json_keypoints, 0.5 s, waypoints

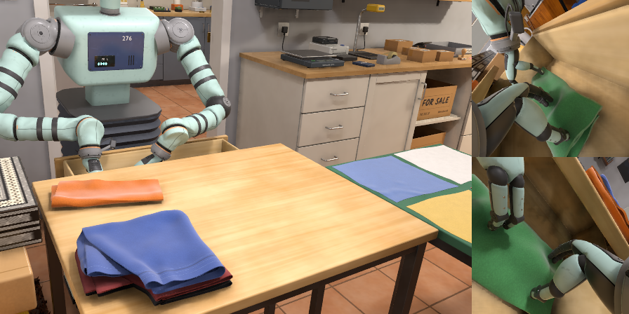R 409 -164 683, -9 -8 -99, 99 -5 -9, 60, tips 13 3 105, 17 75 105, 4 75 105. L 406 -19 685, 0 0 -100, 7 100 0, 57, tips 13 -4 104, 18 -74 105, 3 -75 105. Base. Camera 1620 -455 1311, -78 50 -37, 51 86 6
{"right": {"points": [420.0, -153.8, 802.4, 369.2, -161.8, 686.9, 448.3, -165.8, 679.8], "thumb": [12.6, 2.9, 104.6], "index": [17.5, 75.0, 105.3], "middle": [3.5, 75.1, 105.4]}, "left": {"points": [405.5, -19.3, 805.2, 408.2, 19.3, 685.3, 402.8, -57.7, 685.2], "thumb": [12.6, -4.4, 104.4], "index": [18.1, -74.1, 105.2], "middle": [3.4, -74.6, 105.3]}, "base": [0.0, 0.0, 0.000]}

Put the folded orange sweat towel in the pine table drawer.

{"right": {"points": [418.6, -160.1, 886.2, 370.7, -164.8, 769.5, 448.5, -168.5, 763.8], "thumb": [12.6, 3.8, 104.6], "index": [17.5, 75.2, 105.3], "middle": [3.5, 74.2, 105.4]}, "left": {"points": [407.4, -19.4, 888.4, 408.3, 19.0, 768.5, 406.8, -57.3, 768.3], "thumb": [12.6, -5.2, 104.4], "index": [18.1, -73.1, 105.2], "middle": [3.5, -74.2, 105.3]}, "base": [0.0, -0.1, 0.000]}
